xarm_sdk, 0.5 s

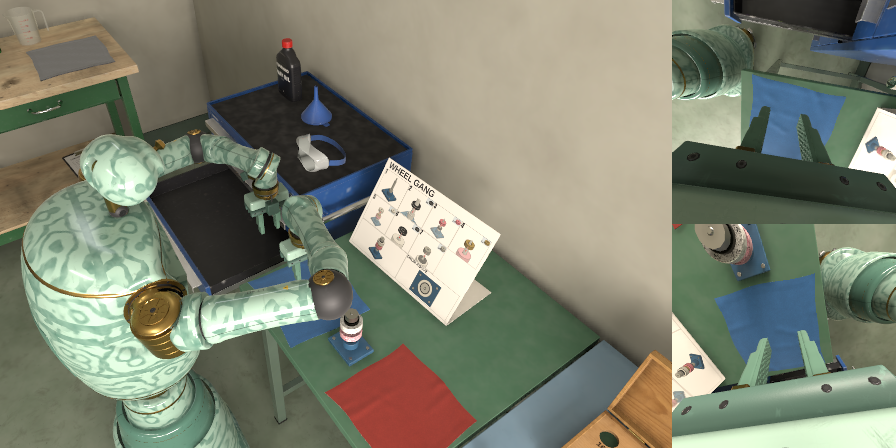R 432 -106 1017, 1 1 -100, -100 0 -1, 36. L 430 103 1013, -2 0 -100, 100 0 -2, 36. Base. Camera 20 -938 2050, 38 63 -68, 86 -51 0
right.set_servo_cartesian([432.5, -105.9, 1016.7, -179.5, 0.4, -89.9])
right.set_gripper_position(274)
left.set_servo_cartesian([430.1, 103.0, 1012.6, -179.0, 0.2, 89.9])
left.set_gripper_position(277)
base.move(0.0, 0.0, 0.0)

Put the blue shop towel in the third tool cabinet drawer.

right.set_servo_cartesian([432.6, -104.7, 1016.8, -179.5, 0.3, -89.9])
left.set_servo_cartesian([430.2, 104.2, 1012.4, -179.0, 0.3, 89.9])
base.move(1.4, -24.0, -0.3)
